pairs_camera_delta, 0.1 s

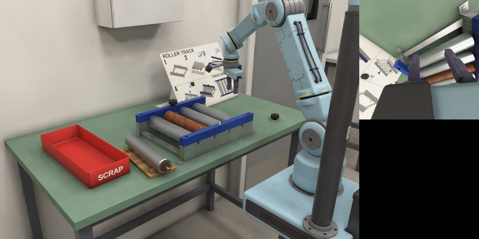R 211 -137 1468, 2 92 38, 32 36 -88, 48. Base. Camera 589, -1 -93 -38

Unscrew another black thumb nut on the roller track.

position x=-60 y=+3 z=-5 rotation rx=+0.6 ry=+19.4 rz=+8.0 | base forward=+0 left=+0 turn_left=+0.0
